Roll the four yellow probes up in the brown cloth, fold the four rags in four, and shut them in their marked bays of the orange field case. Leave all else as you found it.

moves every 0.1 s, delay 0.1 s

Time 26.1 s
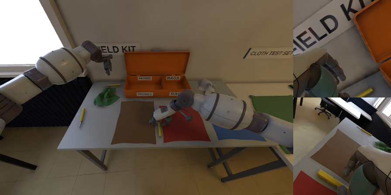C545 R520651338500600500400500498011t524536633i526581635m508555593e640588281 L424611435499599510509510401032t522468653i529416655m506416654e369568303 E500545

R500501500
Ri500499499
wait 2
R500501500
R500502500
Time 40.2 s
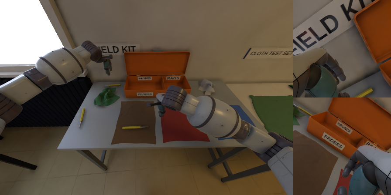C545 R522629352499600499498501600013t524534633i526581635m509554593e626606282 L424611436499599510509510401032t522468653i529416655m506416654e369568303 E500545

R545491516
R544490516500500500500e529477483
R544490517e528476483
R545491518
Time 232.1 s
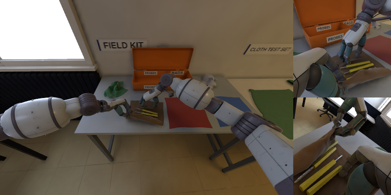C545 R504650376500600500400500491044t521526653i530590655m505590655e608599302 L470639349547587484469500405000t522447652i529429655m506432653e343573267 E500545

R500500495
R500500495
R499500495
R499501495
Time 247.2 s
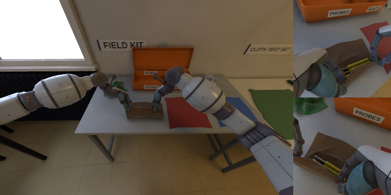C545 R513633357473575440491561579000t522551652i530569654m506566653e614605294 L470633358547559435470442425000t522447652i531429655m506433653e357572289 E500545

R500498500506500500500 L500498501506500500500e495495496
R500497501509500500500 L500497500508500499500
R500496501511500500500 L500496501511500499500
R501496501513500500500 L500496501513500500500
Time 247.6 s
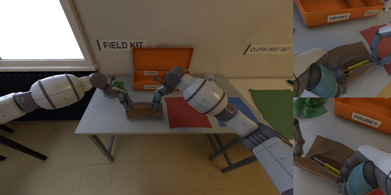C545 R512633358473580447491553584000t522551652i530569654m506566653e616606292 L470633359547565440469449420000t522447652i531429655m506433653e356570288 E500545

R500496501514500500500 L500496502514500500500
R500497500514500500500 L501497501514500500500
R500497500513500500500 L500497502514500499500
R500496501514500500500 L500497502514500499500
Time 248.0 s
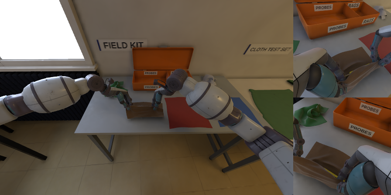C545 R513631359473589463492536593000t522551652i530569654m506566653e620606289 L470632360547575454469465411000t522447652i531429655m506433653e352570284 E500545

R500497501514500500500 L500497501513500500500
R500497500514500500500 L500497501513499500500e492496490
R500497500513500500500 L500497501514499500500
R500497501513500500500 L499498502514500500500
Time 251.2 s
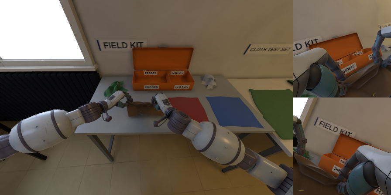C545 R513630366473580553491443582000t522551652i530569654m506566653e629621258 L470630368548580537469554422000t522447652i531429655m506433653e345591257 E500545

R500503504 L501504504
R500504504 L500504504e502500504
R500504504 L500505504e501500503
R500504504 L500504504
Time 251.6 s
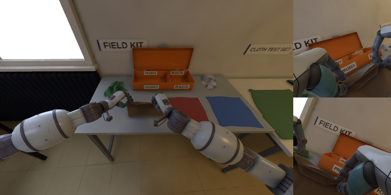C545 R513631367473581553491443582000t522551652i530569654m506566653e629621258 L470632369548580537469554422000t522447652i531429655m506433653e346591258 E500545

R500505503 L500505503
R500506502 L500505502
R500506501 L500506501
R500505500 L500506500
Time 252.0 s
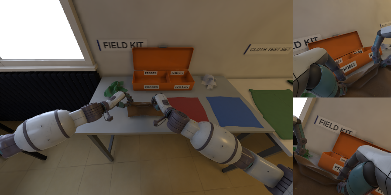C545 R513633368473581553491443582000t522551652i530569654m506566653e628622258 L470634370548580537469554422000t522447652i531429655m506433653e347592258 E500545

R500506499 L500506499
R500506499 L500506498
R500506499e501499499 L500506499
R500505499 L500506499
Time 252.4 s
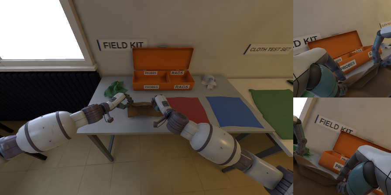C545 R513636368473580553491443582000t522551652i530569654m506566653e628623256 L470636370548580537469554422000t522447652i531429655m506433653e347593258 E500545

R500505499 L500505499
R500506498 L500506497
R500506497 L500505497
R500506496 L500505496
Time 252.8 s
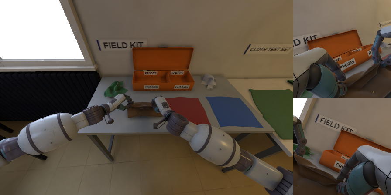C545 R513638368473580553491443582000t522551652i530569654m506566653e628623256 L470639369548580537469554422000t522447652i531429655m506433653e348595257 E500545

R500505496 L500504496
R500503495 L500504495
R500502495 L500503495
R500503495 L500503495
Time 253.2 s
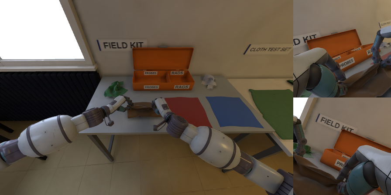C545 R513640366473580553491443582000t522551652i530569654m506566653e628624254 L470641367548580537469554422000t522447652i531429655m506433653e348596255 E500545

R500503495 L500502495
R500503495 L500503495
R500502495 L500503496
L500502497
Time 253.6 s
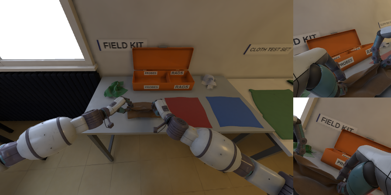C545 R513641364473580553491443582000t522551652i530569654m506566653e628625252 L470642365548580537469554422000t522447652i531429655m506433653e348597253 E500545

hold
R500500500
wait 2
Rt501508497
R500499500t500504499i499495499m499500500 L500499499t500495498i499508497m501500500
Rt500496501i499501500m499505501 L500498499t500505500i499501499m500496501
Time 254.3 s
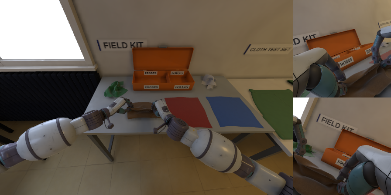C545 R513641363473580553491443582000t522551652i530569654m506566653e628625251 L470642365548580537469554422000t522447652i531429655m506433653e348598253 E500545

R500498499t499494501i500502500 Lt499507501
Rt500490501i500507500m500508501 L500499500t500511501i500496500m500494501
R500498499t500495501i500503501m500502501 L500499500t500507501i500497501m500497501
Rt500495501i500504501m500504501 L500498499t500506501i500495501m500495501
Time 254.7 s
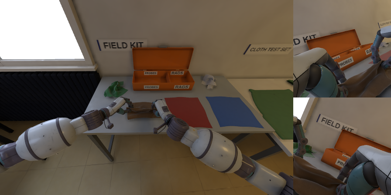C545 R513641363473580553491443582010t521543653i530573654m506573654e628625251 L470641365548580537469554422008t521456653i530428654m506428654e347597252 E500545

R500498500m500502500 L500498499t500502500i500498500m500498500
Rt500495500i500505500m500506500 Lt500505500i500495500m500495500
R500499500t500500499i500500499m500500499 L500498500t500501500i500499500m500499500
R500499500t500498500i500502500m500502500 Lt500503500i500497500m500497500
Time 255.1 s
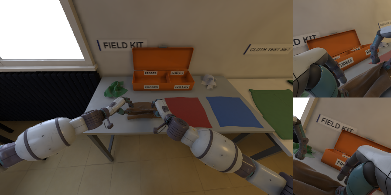C545 R513640363473580553491443582018t521539653i530577655m506577655e628625252 L470641364548580537469554422017t521461653i530423655m506423655e347597252 E500545

Rt500495500i500505500m500505500 L500498500t500506500i500495500m500494500
R500499500t500492500i500507500m500508500 Lt500507500i500493500m500493500
hold
Ri500503500
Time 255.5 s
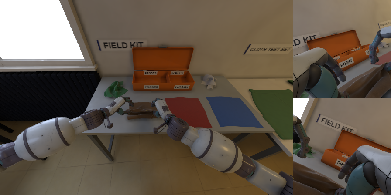C545 R513640363473580553491443582030t521533653i530583654m505584654e629625252 L470640364548580537469554422030t521467653i530417655m506416655e347597252 E500545

hold
hold
R500497500498500500500 L501498500498500500500
R500494500496500500500 L501495500496500500500t500501500i500499500m500499500
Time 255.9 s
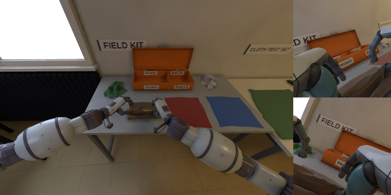C545 R513640363473581553491443582032t521532653i530584654m505585654e629625252 L470640364548580537469554422031t521468653i530416655m506416655e347597252 E500545

R500490501493500500500 L500490501493500500500
R500488501490500500500t500499500i500501500m500501500 L500488501490500500500t500502500m500499500
R501484503488500500500e505481527 L500485502487499501500
R501484504485500500500 L500485503485499501500e495464526
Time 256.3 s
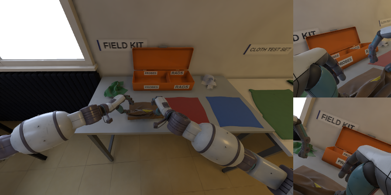C545 R512636363473586544492452588033t521531653i530585654m505585654e629621257 L470636364548583528469545416033t521469653i530415655m506415655e345590257 E500545

R501486507484500500500 L501486505484498501500e499467527
R501489509484500501500 L502489507484497502500
R502493511484501501500 L504494509484496503500
R502496512484502501500 L505496511484496504500t501499500
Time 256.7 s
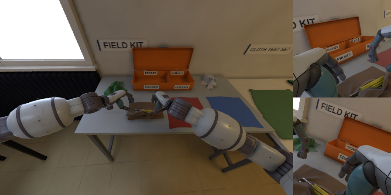C545 R513631364473593525492472596034t521531653i530585654m505586654e630614268 L471631366546588511472526407034t521470653i530415655m506415655e345578267 E500545

R501498514484502501500m500499500 L505498513485495504500
R501499515484502501500m501500500 L505499513486495504500i500501500
R502499516485502501500t501503500i500498500m500499500 L505500513486495504500m500501500
R502499516485502501500t500501500i500499500m500499500 L505499513485495504500e516492527
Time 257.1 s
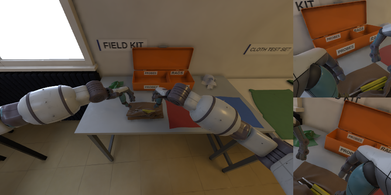C545 R513630370471596502495497600033t521531653i530585654m506585654e625609280 L473631371541591493479501402033t522469653i530416655m506415655e352574281 E500545

R502500515485502501500t500502500i500499500 L505499513485494504500
R502500515485502501500t500499500 L504499514486494504500t500499500
R501501515485502501500 L505501513486495504500
R502500516485502501500 L504500514486495505500m500501500
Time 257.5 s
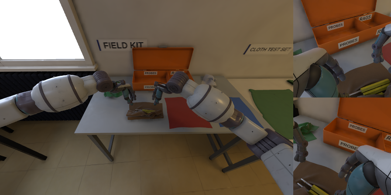C545 R514631374470594484497516599031t521532653i530584654m506584654e621607286 L474631375538590479487483402032t522468653i530416655m506416655e357572289 E500545

R501501515485502501500t500503500i500498500m500499500e486491520 L505500513486495505500
R502501515485502501500t500501500i500499500 L505500513486494504500
R501501513486502501500t500502500i500498500m500499500 L505500512487495503500
R502500511489501501500t500499500i499500500 L503500510489496503500i500501500
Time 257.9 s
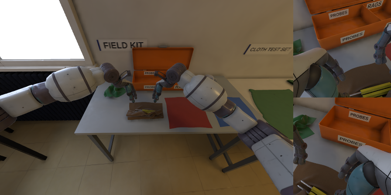C545 R514631379467587463500539592029t521533653i530582654m506583654e613603296 L477631380536585462496460408031t522468653i530416655m506417655e367571300 E500545

R501500508492501501500i500501500 L502499507493497503500
R501501505495501500500 L502500504495498502500
R500500502 L501500502
hold
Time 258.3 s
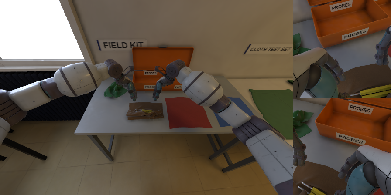C545 R514631382466583456500547588030t521533653i530583654m506583654e610602299 L478631382535583456500453412031t522468653i530417655m506417655e371570304 E500545

R500500500500500500500
hold
R500500500m500501500
R498500497502500500500 L500500501
R497499494504500499500t500499500i500501500m500502500 L498499502499501500500
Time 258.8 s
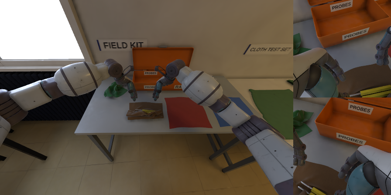C545 R514631382466583456500547588030t521533653i530583654m506583654e610602300 L477631382535583456500453412031t522468653i530417655m506417655e372570304 E500545

R495499489507499499500m500501500 L497499503
R493499486509499498500t500498500i500502500m500502500 L495498505499502500500e501495503
R491500481512500498500t500498500i500502500 L494498506498503500500
R490500479514500498500t500498500i500502500 L493497508498503500500
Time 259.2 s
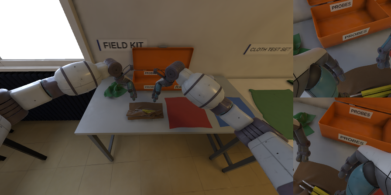C545 R512630377468588465500537593034t521531653i530585655m506586654e614604295 L476630383534582454498452412031t522468653i530417655m506417655e372569305 E500545

R489499477515499498500t500497500i500502500m500502500 L493498508497503500500
R488500477515499497500i500502500 L493497508497503499500
R488500477515499497500t500497500i500503500m500503500e509506486 L492497507498503499500
R488501477515499497500i500502500m500502500 L492498507498503500500
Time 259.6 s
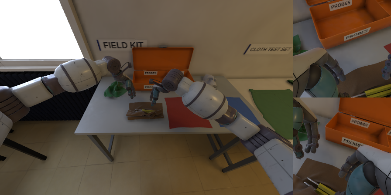C545 R508630370471594483501519598038t521529653i530587655m506587654e617607290 L473629386532580450494449414031t522468653i530417655m506417655e374569306 E500545

R490502478515499497500t500498500i500502500m500502500 L492498508498503500500
R490507478515499498500 L494498508497504500500
R491513479515500497500t501498500i500502500m500502500 L492498508497503500500
R491519480514500497500 L493497507498503500500
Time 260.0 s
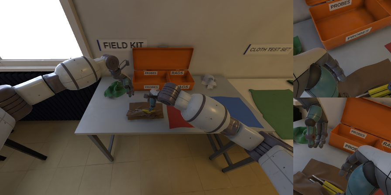C545 R504631362475597503500497600043t521526653i530590655m506590654e619611284 L470628389530578446490446416031t522468653i530417655m506417655e375568308 E500545

R493523485511500497500e501514483 L493498507498503500500
R495525490507500498500 L495498506
R498521496504500499500 L496499505499502500500
R500516498 L497499503
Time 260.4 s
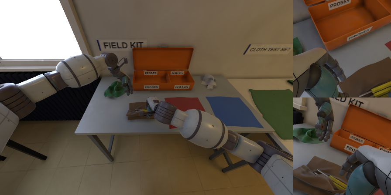C545 R502640357479596519500480598046t522525653i530591655m506591654e620617277 L467627391528577442487443419031t522468653i530417655m506417655e378568310 E500545

R501508500
R500503500
hold
L500501500499500500500
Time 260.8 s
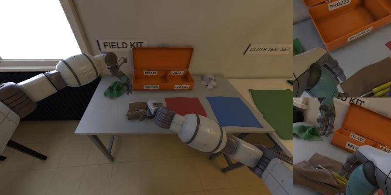C545 R502644357479596520500479598046t522525653i530591655m506591654e619619275 L466627392527576442486443419031t522468653i530417655m506417655e378567310 E500545

hold
hold
Rt500501500i500498500m500498500
Ri500499500m500499500
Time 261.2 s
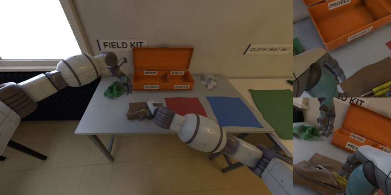C545 R502644357479596520500479598044t522525653i530590655m506590654e619619275 L466627392527576441486442419031t522468653i530417655m506417655e378568310 E500545

Rt500506500i500496500m500498500
Rt500502500i500498500m500498500
Rt500504500i500497500
Rt500499500i500501500
Ri500499500m500498500
Rt500499500m500499500
R500500501t500504500i500496500m500499500
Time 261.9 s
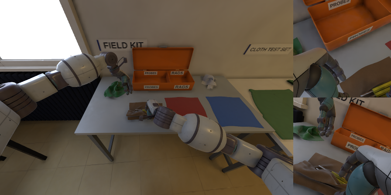C545 R502644357479596520500479598039t522528653i530587655m506587654e619619275 L466627392527576441486442419031t522468653i530417655m506417655e378568310 E500545

Rt500500501i500499500m500499500
Rt499500500i500499500
Rt500505499i500496499m500497499
Rt500502500i500498500m500499500
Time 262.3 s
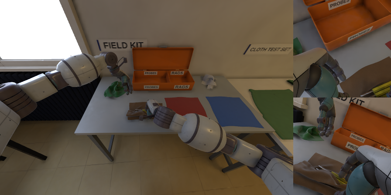C545 R502644357479596520500479598034t521531653i530584654m506586654e619619275 L466627392527576441486442419031t522468653i530417655m506417655e378568310 E500545

Rt500499500i500501500
Rt500502500i500499500m500499500
Rt500501500i500499500m500499500
Ri500499500
Rt500506499i500497500m500498500
Rt500502500i500498500
Rt500499500i500501500m500500501
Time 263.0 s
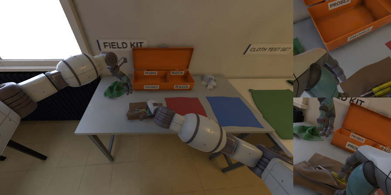C545 R502644357479596520500479598029t522534653i530582654m506584654e619619275 L466627392527576441486442419031t522468653i530417655m506417655e378568310 E500545

Rt500503500i500498500m500499500
Rt500499500i500499500m500499500
Ri499500500
Rt500504499i500497499m500497499
Rt500500501i500499500m500499500
Rt500500501
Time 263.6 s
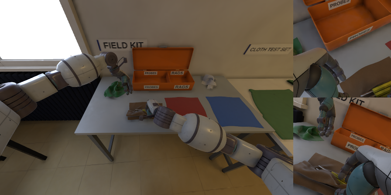C545 R502644357479596520500479598022t522537652i530579654m506581654e619619275 L466627392527576441486442419031t522468653i530417655m506417655e378568310 E500545

Rt500505499i500497500m500498500
Rt500501500i500501500m500500501
Rt500501500i500500501m500499500
Rt500497501i500502501
R500499500t500503499i500497499m500498499
Rt500501500i500498500m500499500
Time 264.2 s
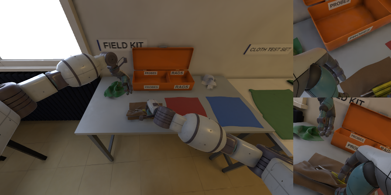C545 R502644357479596520500479598022t522537653i530579655m506580654e619619275 L466627392527576441486442419031t522468653i530417655m506417655e378568310 E500545

Rt500501500i500498500
Rt500505499i500496499m500499500
Rt499500500i500498500m500499500
Rt500502500i500498500m500496500
